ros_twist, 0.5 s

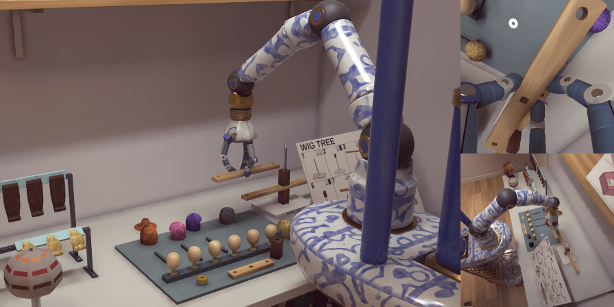R 564 4 187, -1 -1 -100, 100 3 -1, 29, tips 0 -27 147, 17 10 146, -17 10 146. Base. Camera -736 963 747, 78 -55 -30, -58 -82 1

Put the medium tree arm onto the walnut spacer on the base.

twist: {linear: {x: 0.078, y: -0.199, z: 0.098}, angular: {x: -0.01, y: 0.01, z: 0.03}}
gripper: {position: 0.014}
thumb: {thumb_x: 0.000, thumb_y: 0.000, thumb_z: 0.000}
index: {index_x: 0.000, index_y: 0.000, index_z: 0.000}
middle: {middle_x: 0.000, middle_y: 0.000, middle_z: 0.000}
cmd_vel: {linear: {x: 0.000, y: 0.000}, angular: {z: 0.000}}
